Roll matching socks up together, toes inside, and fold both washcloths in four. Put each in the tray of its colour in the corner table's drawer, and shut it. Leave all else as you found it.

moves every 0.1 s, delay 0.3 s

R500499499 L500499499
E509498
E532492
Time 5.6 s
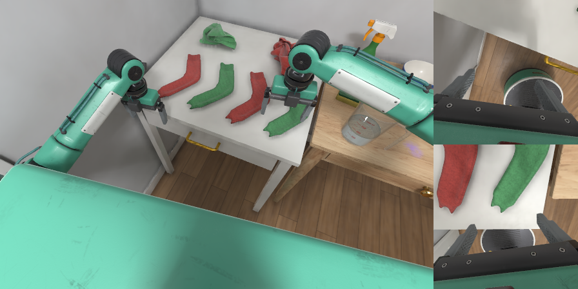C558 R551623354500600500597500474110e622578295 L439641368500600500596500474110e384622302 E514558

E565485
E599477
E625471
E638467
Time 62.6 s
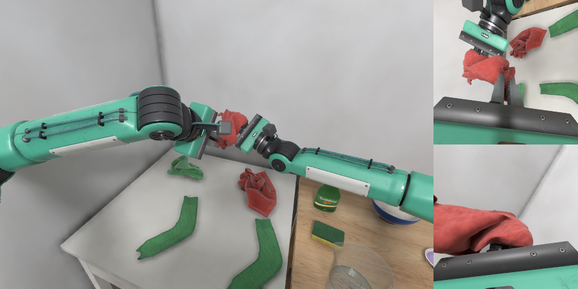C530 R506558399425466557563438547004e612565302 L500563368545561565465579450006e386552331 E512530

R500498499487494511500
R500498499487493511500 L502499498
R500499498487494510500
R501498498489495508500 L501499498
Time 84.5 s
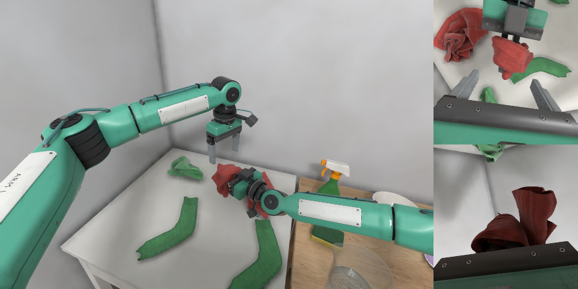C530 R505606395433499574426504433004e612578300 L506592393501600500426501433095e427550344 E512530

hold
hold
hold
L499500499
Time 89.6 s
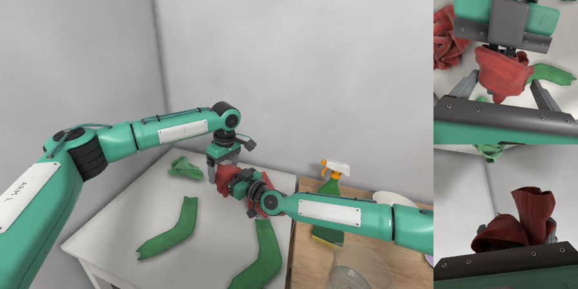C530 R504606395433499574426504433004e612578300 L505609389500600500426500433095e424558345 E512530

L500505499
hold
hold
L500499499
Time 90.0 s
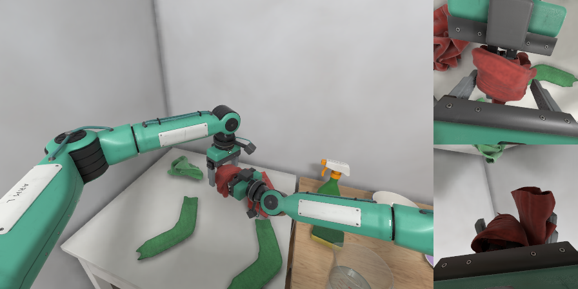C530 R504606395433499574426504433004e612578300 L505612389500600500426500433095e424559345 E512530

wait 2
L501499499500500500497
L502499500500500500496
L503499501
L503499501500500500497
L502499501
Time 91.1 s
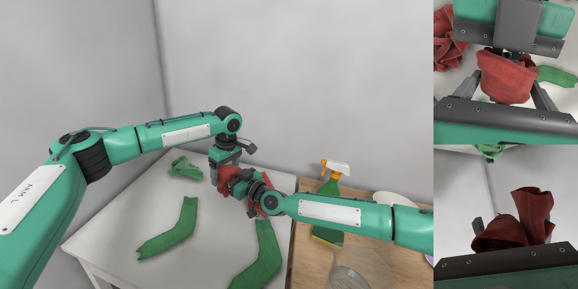C530 R504606395433499574426504433004e612578300 L507613390500600500426500433085e425560345 E512530

L500499499500501500497
hold
L500499499500500500497
hold
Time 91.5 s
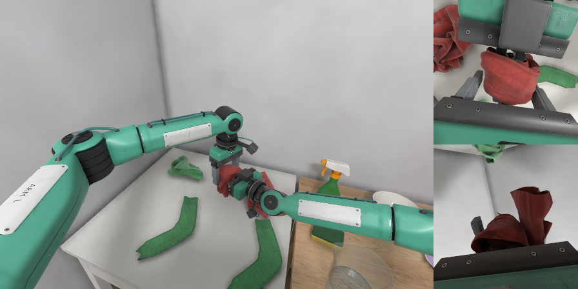C530 R504606395433499574426504433004e612578300 L507613391500600500426500433079e427560345 E512530

L500499498500500500497
hold
L500499499500500500497
hold
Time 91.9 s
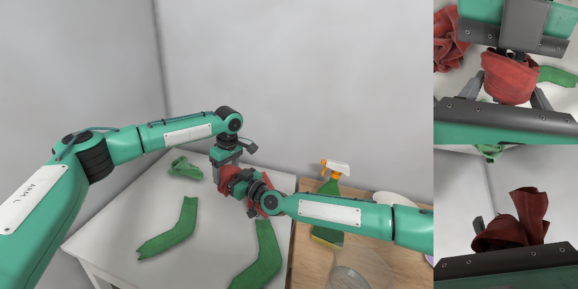C530 R504606395433499574426504433004e612578300 L507613391500600500425500433073e427560345 E512530

L500499499500500500497
hold
L500499499500500500497
hold
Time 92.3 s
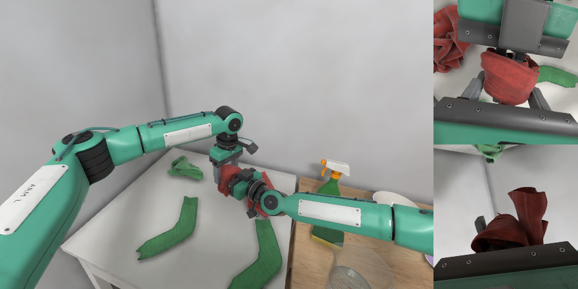C530 R504606395433499574426504433004e612578300 L507613391500600499425500433067e427560345 E512530

L500499498500500500497
hold
L500499499500500500497
hold
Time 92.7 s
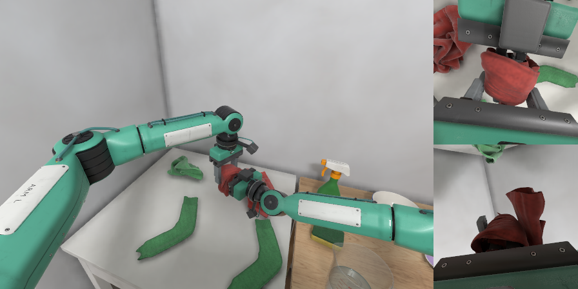C530 R504606395433499574426504433004e612578300 L507613391500600499425499433061e427560345 E512530

L500499499501500500497
hold
L499499499500500500497
hold
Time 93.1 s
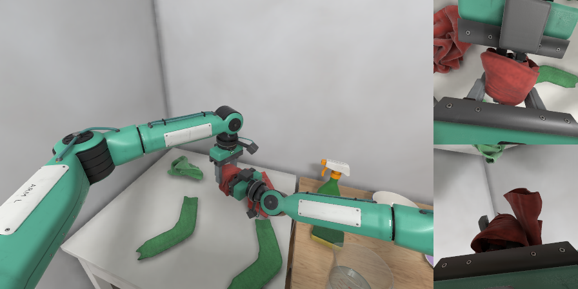C530 R504606395433499574426504433004e612578300 L508613391500600499425499433055e427560345 E512530

L500499498500500500497
hold
hold
hold
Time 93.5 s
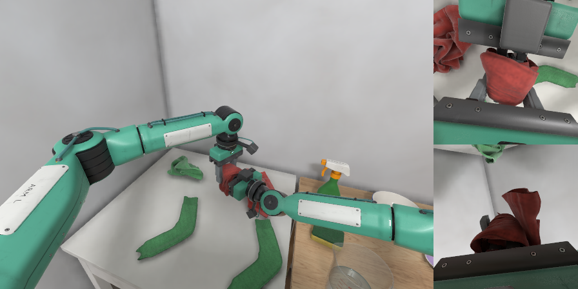C530 R504606395433499574426504433004e612578300 L508613391500600500425500433051e427560345 E512530

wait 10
R501498500500500500510 L501499500
R501498501500500500506 L502499502
L502499501500500500496
R500499499 L501499499500500500509
L500499498500500500497
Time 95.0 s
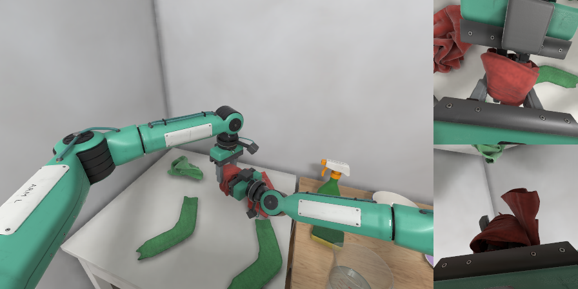C530 R504606395433500574426503433009e612578300 L508613391500600500426500433052e427560345 E512530

hold
R500499497
R502499496
R503499495
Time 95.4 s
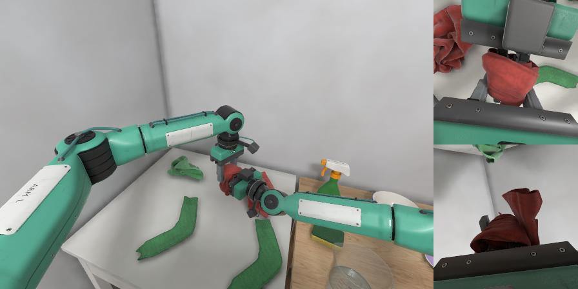C530 R505606395433499574426503433007e612578300 L508613391500600500426500433050e428560345 E512530

R504499494 L499499500501500500496
R506499492 L499499501501500500509
R508499490 L498499501500500500497
R508499489 L497499501500500500496
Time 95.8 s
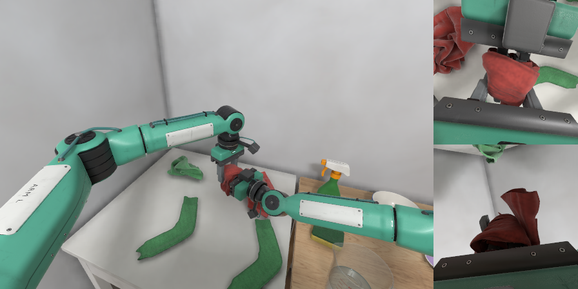C530 R505606395433499574426503433007e613578300 L509613391500600499425500433049e428560345 E512530

R508499489 L497499501500500500509
R507498490 L499499500500500500497
R505498492e506497496
R503499495 L500499499500500500497
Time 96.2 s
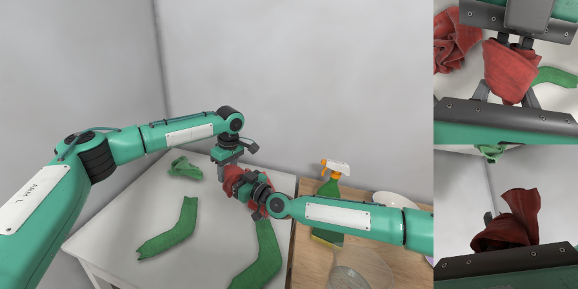C530 R508606392433500575425503433009e616578298 L508613391500600500425500434047e428560345 E512530

R500499497
hold
hold
hold
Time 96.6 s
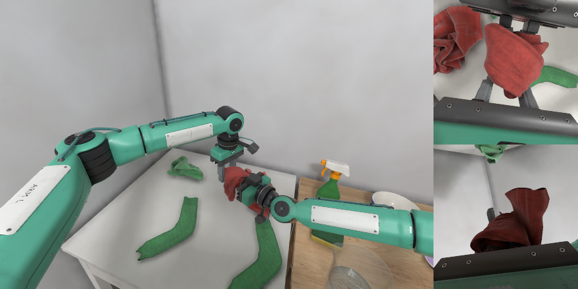C530 R510606389433499574426504433010e619577296 L508613391500600499425500434041e428560345 E512530

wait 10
L498499498500500500540
L497499496501499500540
L496499495501499500540
L496499496500500500527
R499499500 L496499496
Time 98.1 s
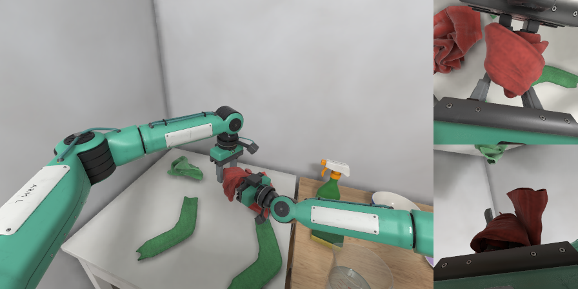C530 R510606389433499574426503433010e618577296 L508613391500600500425500433062e427560345 E512530

R498499501 L497500496
R496499503 L498500497
R495498504
R494498505
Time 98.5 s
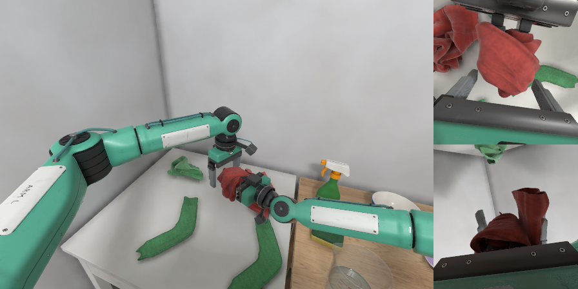C530 R510606390433499574426503433010e618577296 L506613390500600500426500433100e425560345 E512530

R494498505
R495499503
R497499502
R498498501
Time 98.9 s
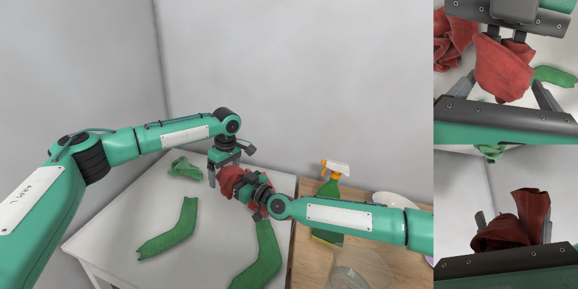C530 R508606392433500574426503433010e616577298 L506613389500600500426500433100e425561345 E512530

hold
hold
hold
L501498500501500500496
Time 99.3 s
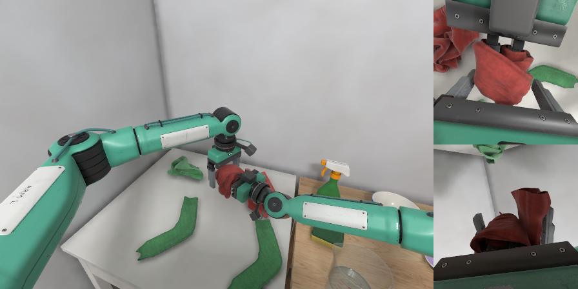C530 R507606393433500574426503433010e615578299 L506613389500600500426500433100e425561345 E512530

L502498502
L503498502500500501496
L503499502
L503499502500500500496
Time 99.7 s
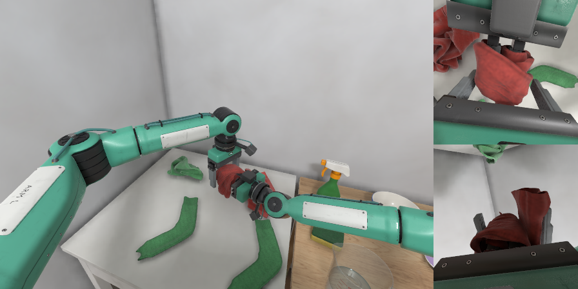C530 R507606393433500574426503433010e615578299 L506613390500600500426500433096e425560345 E512530

L503499501
L502499500500500500496
L501499500
L500499500501500500496
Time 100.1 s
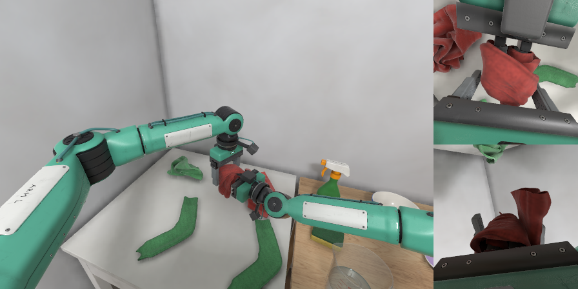C530 R507606393433500574426503433010e615578299 L508613391500600500426500433088e427560345 E512530

hold
L499499499500500500496
hold
L500499498500500500496
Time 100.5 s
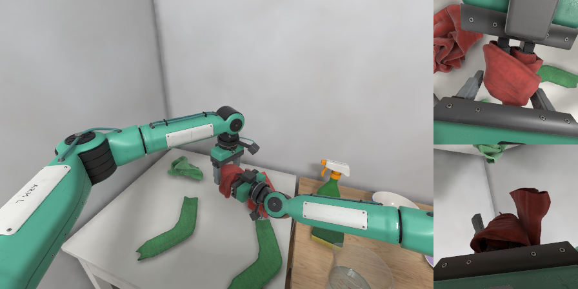C530 R507606393433499574426503433010e615578299 L508613391500600501426500433080e428560345 E512530

hold
L500499499500500500497
hold
L500499499500500500497
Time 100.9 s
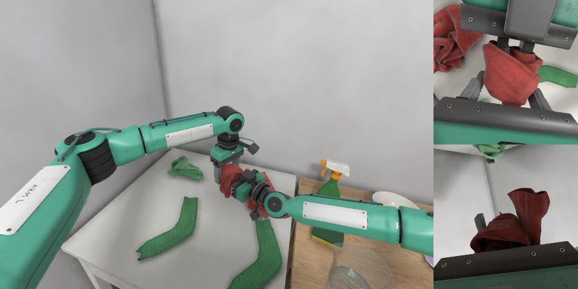C530 R507606393433500574426503433010e615578299 L508613391500600500426500433072e428560345 E512530

hold
L500499499500500500497
hold
L500499499500500500497
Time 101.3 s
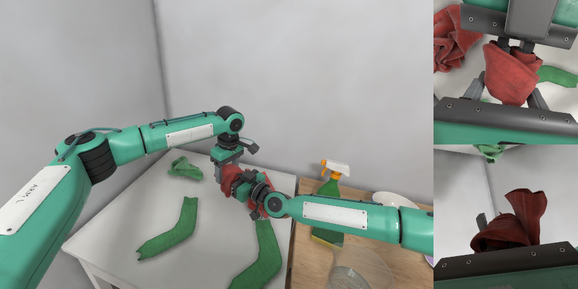C530 R507606393433500574426503433010e615578299 L508613391500600500426500433066e428560345 E512530

hold
L500499498500500500497
hold
L499499499501500500497
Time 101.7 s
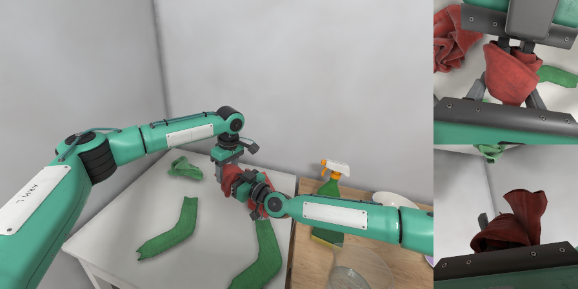C530 R507606393433500574426503433010e615578299 L508613391499600500426500433060e428560345 E512530

hold
L500499499500500500497
hold
hold
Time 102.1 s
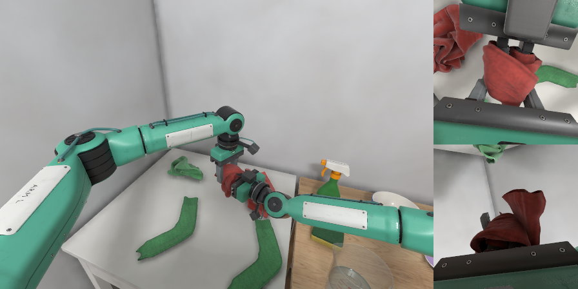C530 R507606393433500574426503433010e615578299 L508613391499600501426500433054e428560345 E512530

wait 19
R500499498
R501499497
hold
R501499497 L500498499500500500497
R501499497 L500499499500500500496
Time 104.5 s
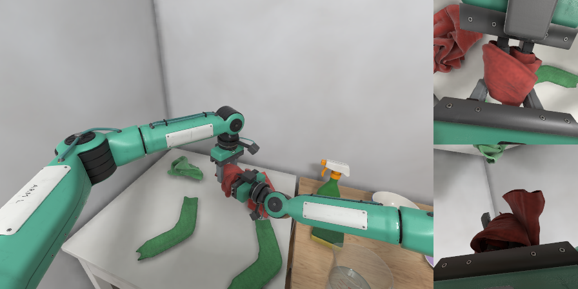C530 R507606393433500574426503433009e615578299 L508613391499600500426500433052e428560345 E512530

R501499497
R501499497
R501499496
hold
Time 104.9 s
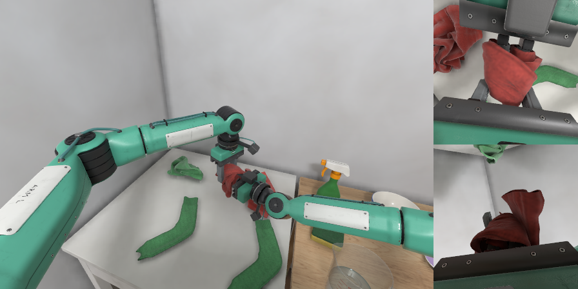C530 R507606393433499574426503433009e615578298 L508613391499600500426500433048e428560345 E512530

R501498497
R501498497 L499498500500500500497
R501498497 L500498500500500500496
R500499497 L500499499
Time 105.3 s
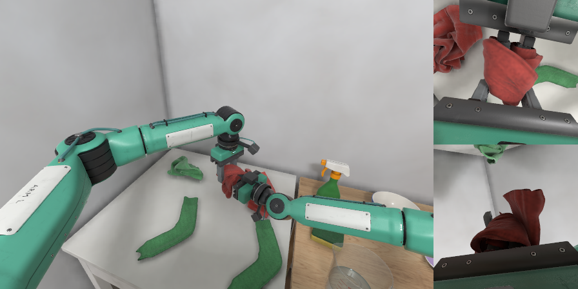C530 R508606392433499575425503433009e616578298 L508613391499600500426500433048e428560345 E512530

R500499496 L500499499501500500497
R500499496
L500499499500500500497
R500499497
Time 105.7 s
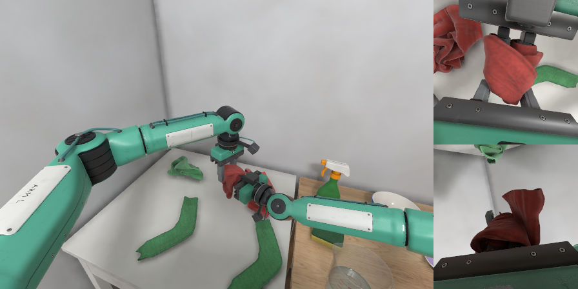C530 R508606392433499575425503433009e616578298 L508613391499600500426500433042e428560345 E512530

R500499496 L501499499500500499497
hold
hold
hold
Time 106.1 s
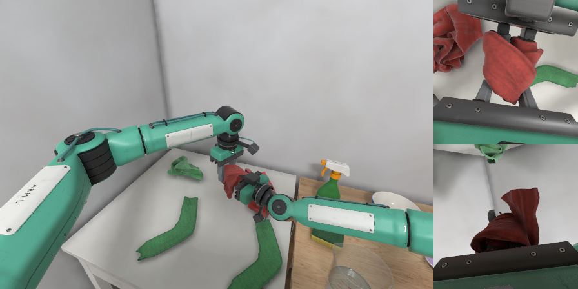C530 R509606391433499575425503434009e617578297 L508613391499600500425500433037e428560345 E512530

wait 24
R499499497500500500504
R500499497
R501499496 L500499500500500500496
R501499495 L500499500500500500509
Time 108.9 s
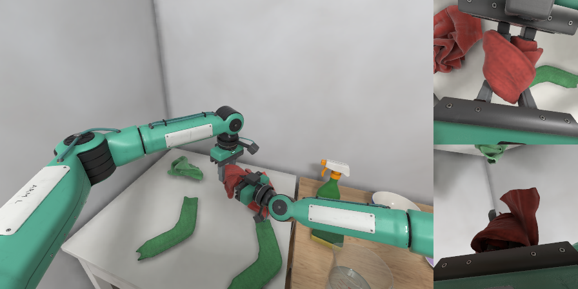C530 R509606391433499575425503434009e617578297 L508613391500600500425500433037e427561345 E512530

R502499495
R502499495
R501499496
R501499496
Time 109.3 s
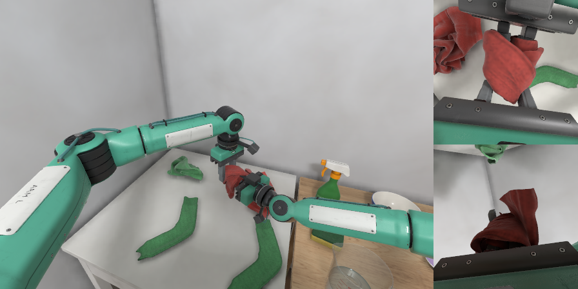C530 R510606390434499575425503434011e618578297 L508613391500600500425500434039e428561345 E512530

Re500499500
hold
hold
hold
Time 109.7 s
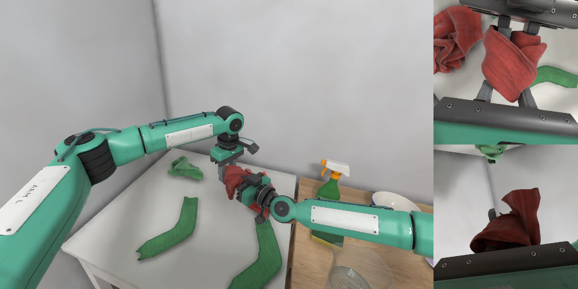C530 R510606389434499575425503434012e619578296 L508613391500600500425500434038e428561345 E512530

L499499499500499500507
hold
L500499500500500500507
L500499500500500501507
L500499499500500501507
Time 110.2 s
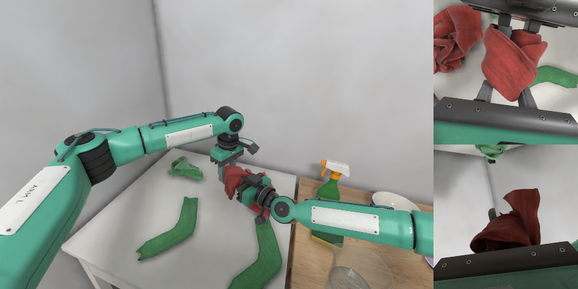C530 R510606389434499575425503434012e619577296 L508613391500600500426500433037e427561345 E512530

hold
R500499499500500500500 L500499499500500500507
hold
hold
